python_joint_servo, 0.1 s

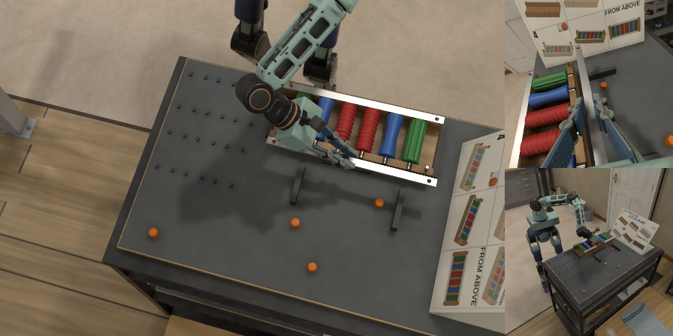R joints -51 75 -65 82 110 94 54, 571 357 136, -6 73 -68, 100 10 2, 17. Torso joints 438. Camera 1131 452 1485, -32 -19 -93, -39 92 -6
arm.servo_j([-0.897, 1.303, -1.135, 1.436, 1.927, 1.645, 0.940])
arm.gripper.move(0.017)
torso.move(0.438)

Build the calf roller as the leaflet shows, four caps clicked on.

arm.servo_j([-0.955, 1.278, -1.151, 1.567, 1.907, 1.682, 0.871])
arm.gripper.move(0.008)
